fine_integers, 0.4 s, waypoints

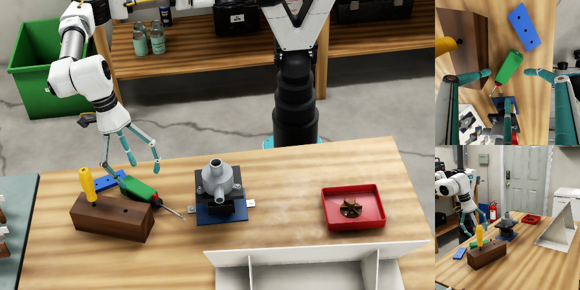R 532 -477 89, 18 21 -96, -76 65 0, 88, tips 0 -50 200, 44 25 199, -43 25 199. Camera 1637 -219 1198, -73 -3 -68, 4 100 -8
53178,-47724,8914,-11989,26254,1672,8781,0,-5029,19989,4358,2526,19926,-4344,2528,19948

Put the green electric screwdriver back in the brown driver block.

53245,-47625,6237,-11990,26260,1663,8799,0,-5051,19990,4296,2472,19929,-4308,2478,19951
